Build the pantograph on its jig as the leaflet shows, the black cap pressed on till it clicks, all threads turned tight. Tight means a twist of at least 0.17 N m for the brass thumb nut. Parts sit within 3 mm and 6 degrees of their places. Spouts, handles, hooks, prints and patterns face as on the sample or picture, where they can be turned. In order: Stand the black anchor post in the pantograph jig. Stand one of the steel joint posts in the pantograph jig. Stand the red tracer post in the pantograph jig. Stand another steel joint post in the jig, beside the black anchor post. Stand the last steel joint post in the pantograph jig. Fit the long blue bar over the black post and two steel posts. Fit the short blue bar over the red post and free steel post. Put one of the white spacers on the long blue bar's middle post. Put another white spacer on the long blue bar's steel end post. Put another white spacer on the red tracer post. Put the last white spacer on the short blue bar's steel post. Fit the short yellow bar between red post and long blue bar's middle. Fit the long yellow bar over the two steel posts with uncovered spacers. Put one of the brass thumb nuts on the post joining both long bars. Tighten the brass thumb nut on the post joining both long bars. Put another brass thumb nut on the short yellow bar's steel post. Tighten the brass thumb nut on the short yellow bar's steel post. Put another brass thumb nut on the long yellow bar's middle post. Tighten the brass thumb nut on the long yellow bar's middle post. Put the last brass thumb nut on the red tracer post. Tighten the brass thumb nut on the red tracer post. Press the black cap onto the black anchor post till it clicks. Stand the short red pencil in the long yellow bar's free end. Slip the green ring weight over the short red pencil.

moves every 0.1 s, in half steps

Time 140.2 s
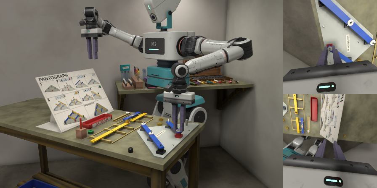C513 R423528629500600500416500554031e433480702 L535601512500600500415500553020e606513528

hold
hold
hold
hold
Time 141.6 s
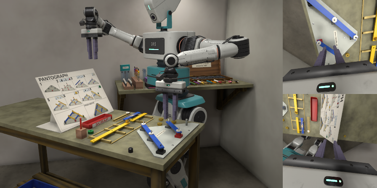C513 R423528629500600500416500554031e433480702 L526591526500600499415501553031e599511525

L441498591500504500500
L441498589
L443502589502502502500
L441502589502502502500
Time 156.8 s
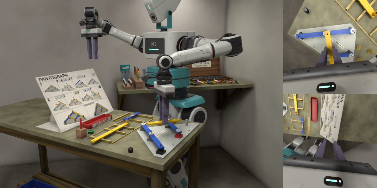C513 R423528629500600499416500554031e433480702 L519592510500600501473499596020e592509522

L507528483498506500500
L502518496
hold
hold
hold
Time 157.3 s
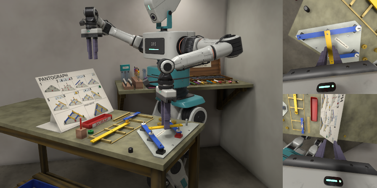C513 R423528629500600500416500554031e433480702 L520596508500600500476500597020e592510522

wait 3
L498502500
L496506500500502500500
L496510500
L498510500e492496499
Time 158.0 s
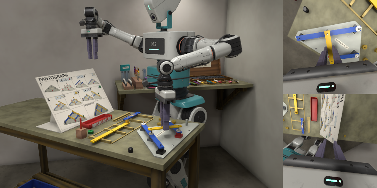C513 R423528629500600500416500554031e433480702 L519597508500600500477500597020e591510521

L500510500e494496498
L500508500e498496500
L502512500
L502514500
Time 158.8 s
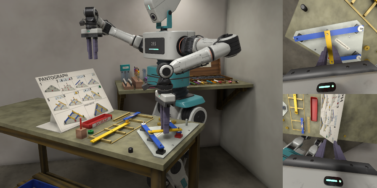C513 R423528629500600499416500554031e433480702 L519600508500600500477500597020e589509521

hold
hold
hold
L500502500500500500511
hold
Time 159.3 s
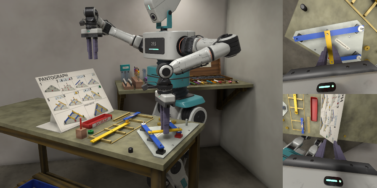C513 R423528629500600500416500554031e433480702 L519601508501600500477500597020e589509521

hold
hold
hold
hold
hold
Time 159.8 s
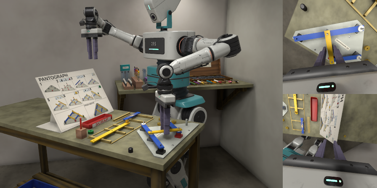C513 R423528629500600500416500554031e433480702 L519601508501600500477500597031e589509521

hold
L498482500
L490466501500498502500
L460462505500486502500
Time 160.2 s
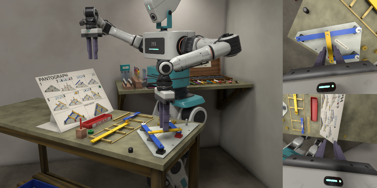C513 R423528629500600500416500554031e433480702 L518596508499600500475500597031e590509521

L428470507500476500503
L402480509500470498500
L394492510500466498504
L390496510500464500500
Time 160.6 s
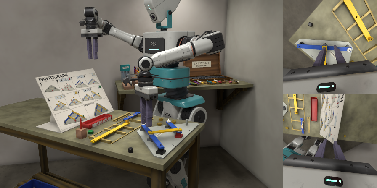C513 R423528629500600500416500554031e433480702 L496592510501600500453500588035e571506518

L393498512500464502500e392492504
L393500512498464502500e395496512
L392500510498464502503e395502520
L390502510500464502500e396504530
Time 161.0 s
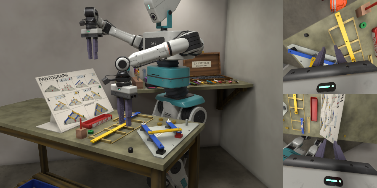C513 R423528629500600500416500554031e433479702 L473592513500600501430500572038e547505521

L392504510500466502500e397510538
L400514510498468502500e401522544
L410524507498472502500
L442532502498482502500
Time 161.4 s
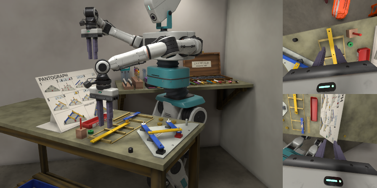C513 R423528629500600500416500554031e433480702 L452596516500600501416500554038e525510531

L474532500498492502500
L494522496
L498508498
L500502498500500500500
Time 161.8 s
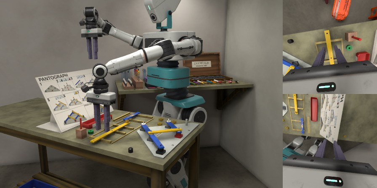C513 R423528629500600500416500554031e433480702 L450600515499600500415499552038e521513534

hold
L502500500
hold
hold
hold
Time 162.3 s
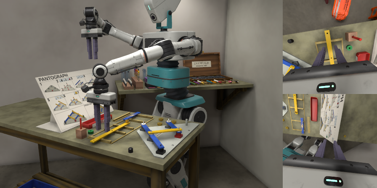C513 R423528629500600500416500554031e433480702 L451600515499600500415499552038e521513533

L502514498
L504528498498500498500
L502534500
L498530500
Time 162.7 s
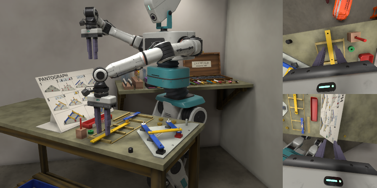C513 R423528629500600500416500554031e433480702 L451605515500600499415501552038e520516534

L500520500
hold
hold
L500500502500500500462
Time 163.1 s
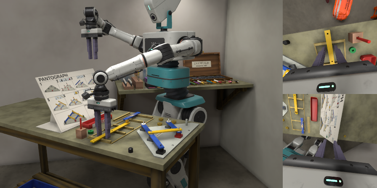C513 R423528629500600500416500554031e433480702 L451607515500600499415501552038e520517535

hold
hold
hold
hold
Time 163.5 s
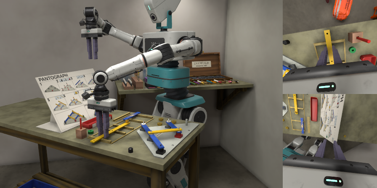C513 R423528629500600500416500554031e433480702 L451607515500600499415501552020e520517535

hold
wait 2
L500484500
L502466500
L512444503500504500500
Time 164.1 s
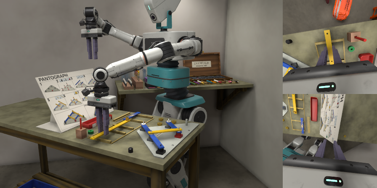C513 R423528629500600500416500554031e433480702 L451604515500600499415501552020e521515534

L527432510502510500500
L552436520502518500500
L572452529502526500500
L587472534502532500500
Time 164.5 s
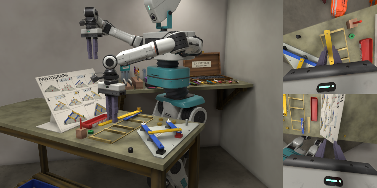C513 R423528629500600500416500554031e433480702 L464590520499600499424500565020e535505526

L593486537502534498500
L595496539502534498500
L595500537502534498500e581488482
L595502537502534498500
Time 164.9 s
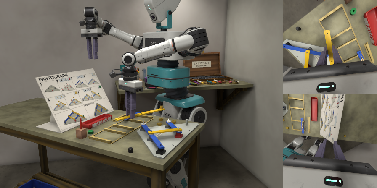C513 R423528629500600499416500554031e433480702 L484589528499600499444500583020e555502520

L593502537500536498500
L595504537500536498500
L593506537502534498500
L583512534502530498500
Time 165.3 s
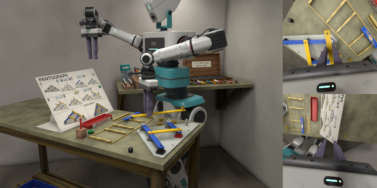C513 R423528629500600500416500554031e433480702 L504590536499600499467500594020e574503518

L568518529502524498500
L543526517502514498500
L517528507500506498500
L502520502
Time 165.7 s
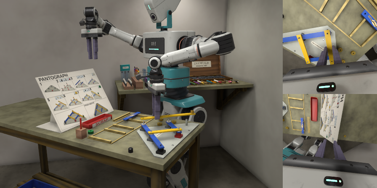C513 R423528629500600500416500554031e433480702 L512595539500600500476500597020e582507519

L500506500
hold
hold
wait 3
L500502500
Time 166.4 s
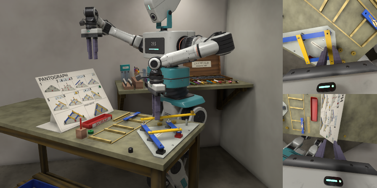C513 R423528629500600500416500554031e433479702 L512595539500600500476500597020e582507519

L502506500
L502510500
L502510500500502500500
L500510500
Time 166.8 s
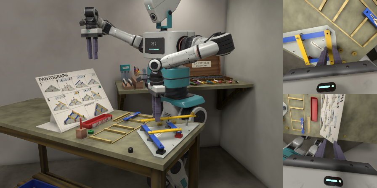C513 R423528629500600500416500554031e433479702 L512597539500600499477500597020e581507519

L500510500
L498508500
L498508500
L500510500
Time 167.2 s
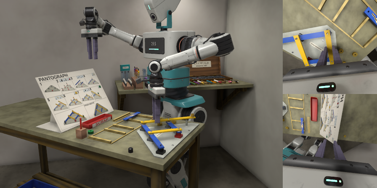C513 R423528629500600500416500554031e433479702 L512599539500600500477500597020e581508519

L500510500
L500508500e492494501
hold
hold
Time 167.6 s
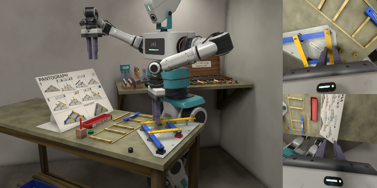C513 R423528629500600500416500554031e433480702 L512600539500600499477501597020e580507519

hold
hold
L500502500500500500511
hold
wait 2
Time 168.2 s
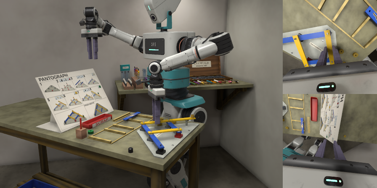C513 R423528629500600500416500554031e434480702 L512601539500600499477500597031e580507519

hold
hold
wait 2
R506504494498496504500 L500488500
R513508485495492510500 L500472500
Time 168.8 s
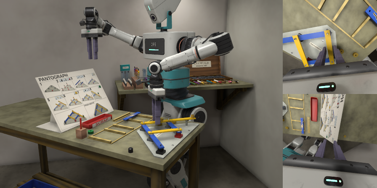C513 R423528629500600499416500554031e434480702 L512601539500600499477500597031e580507519

R518512479491486517500 L500450500
R514514479490482523500 L500432500
R492516499488480523500 L502420500
R463516521488480521500 L502414500
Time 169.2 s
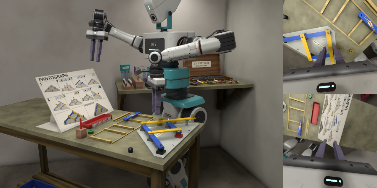C513 R425532626484598491410489543031e434481706 L512586539499600499477500597031e584505520

R437512547491484513500e499522572 L504418500
R423506564496488506500e503524572 L508430495
R419506570500492502500e507526566 L514456493502500498500
R419514570502492498500 L515484491
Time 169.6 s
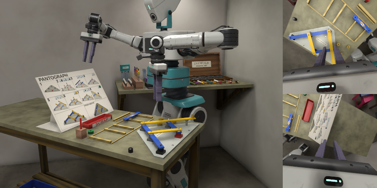C513 R410534638479597485407485534031e434486721 L514571538500600500477500597031e588502521

R423528566502490496500 L510498493
R430548561504486496504 L504500498
R446570550508482493500
R459588539510480493507
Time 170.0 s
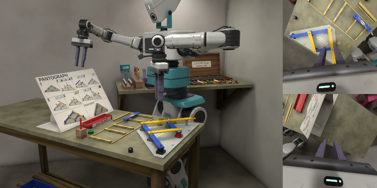C513 R395544651485598486404489524031e435494728 L515571537500600500477500597031e589502521

R474600526511480491500
R487606517511478491509e491530493
R493608511511478491500e491526487
R495608510512480493500e489528481
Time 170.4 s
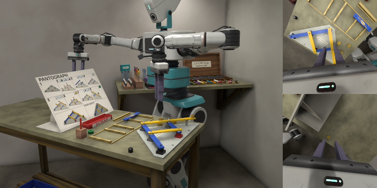C513 R391567656494600492400494507040e433501726 L515571537500600500477500597031e589502521

R497608508510484493500
R498608506508486493503
R498604506508488495500
R496594504506492498500
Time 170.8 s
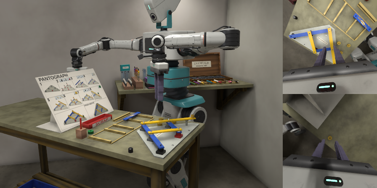C513 R391587658499600498400499497043e430509721 L515571537500600500477500597031e589502521

R498572502502496500500
R500548500500498500500
R500524500
hold
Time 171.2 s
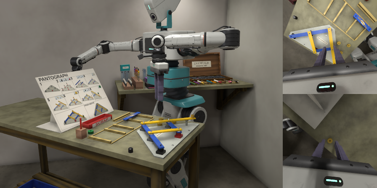C513 R390602658500600500400500493043e429514719 L515571537500600500477500597031e589502521

hold
hold
hold
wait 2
R500512500500498500500
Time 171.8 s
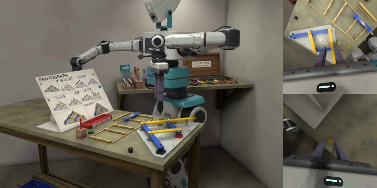C513 R390602658500600500400500493043e429513719 L515571537500600500477500597031e589502521

R500526500
R500534500
R500530498
R500518498
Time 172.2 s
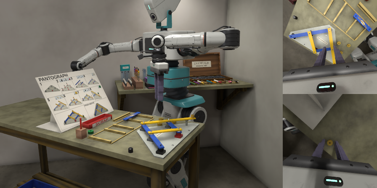C513 R391609658500600500400500493043e429516717 L515571537500600500477500597031e589502521

hold
hold
R500500500500500502460
R500500500500500502460
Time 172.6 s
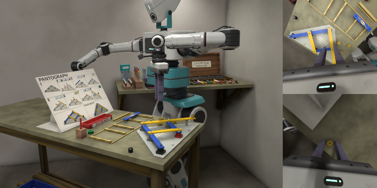C513 R390609658499600500400499492043e429516717 L515571537500600500477500597031e589502521

R500500500500500500460
hold
R500500500500500500471
hold
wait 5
